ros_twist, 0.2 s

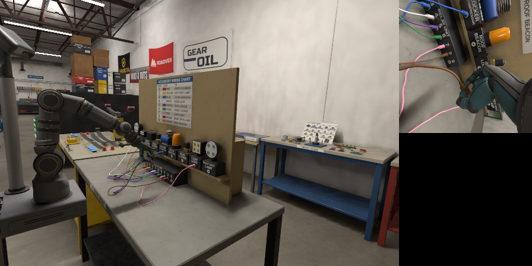R 474 -97 1058, 6 -40 -91, 99 15 0, 4, tips 14 27 90, 15 49 91, 6 38 52. Base. Camera -13 -1074 1383, 64 76 -15, 77 -64 4

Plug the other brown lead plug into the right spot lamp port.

twist: {linear: {x: -0.002, y: 0.002, z: 0.001}, angular: {x: 0.00, y: 0.00, z: 0.00}}
gripper: {position: 0.000}
thumb: {thumb_x: 0.000, thumb_y: -0.010, thumb_z: 0.010}
index: {index_x: 0.000, index_y: 0.015, index_z: 0.010}
middle: {middle_x: 0.000, middle_y: 0.000, middle_z: 0.000}
cmd_vel: {linear: {x: 0.000, y: 0.000}, angular: {z: 0.00}}
